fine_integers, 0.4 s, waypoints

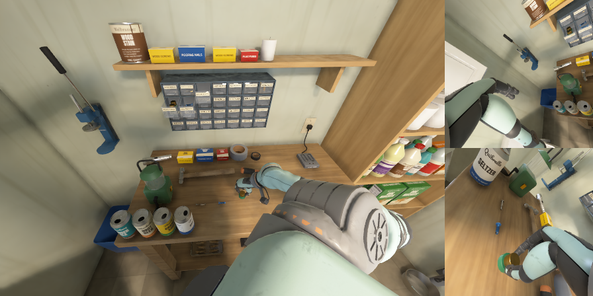R 234 -422 76, 3 -9 -100, 97 26 0, 10, tips 13 23 104, 13 55 105, 5 36 57. L 279 -9 626, 0 0 -100, -100 0 0, 81, tips 13 10 103, 18 -89 104, 3 -89 105. Camera 47 -66 670, 50 -58 -65, -76 -65 0
23381,-42193,7613,18674,24280,-866,980,1271,2333,10435,1277,5508,10532,495,3638,5676,27920,-938,62616,-22202,22211,33,8060,1268,1026,10333,1784,-8896,10429,342,-8945,10527

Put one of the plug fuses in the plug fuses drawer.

28683,-40690,15967,18707,24309,-913,0,1313,3157,10200,1410,4634,10300,495,3690,5412,27966,-947,62630,-22214,22210,20,8060,1268,1026,10333,1783,-8896,10429,342,-8945,10527
